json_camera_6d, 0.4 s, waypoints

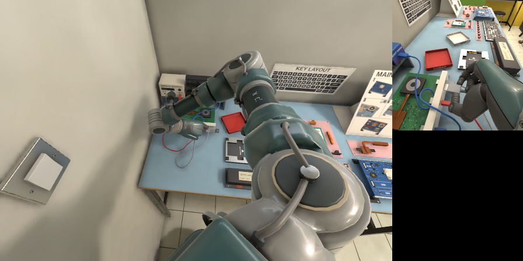R 6 -18 774, 17 3 98, 96 21 -17, 7, tips 18 30 107, 18 61 109, 7 44 67, -10 42 59, -22 41 54. Base. Head -42 55. Camera 719, 0 -57 -82
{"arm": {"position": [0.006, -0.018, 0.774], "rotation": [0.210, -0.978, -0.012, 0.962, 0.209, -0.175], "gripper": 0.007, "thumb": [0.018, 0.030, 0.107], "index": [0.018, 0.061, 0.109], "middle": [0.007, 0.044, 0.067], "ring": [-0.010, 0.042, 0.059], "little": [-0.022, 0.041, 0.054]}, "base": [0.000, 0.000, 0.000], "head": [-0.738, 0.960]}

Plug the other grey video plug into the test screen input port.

{"arm": {"position": [-0.005, -0.039, 0.779], "rotation": [0.122, -0.992, -0.011, 0.986, 0.123, -0.112], "gripper": 0.000, "thumb": [0.018, 0.032, 0.105], "index": [0.019, 0.055, 0.106], "middle": [0.007, 0.044, 0.067], "ring": [-0.010, 0.042, 0.059], "little": [-0.021, 0.041, 0.054]}, "base": [0.000, 0.000, 0.000], "head": [-0.738, 0.960]}
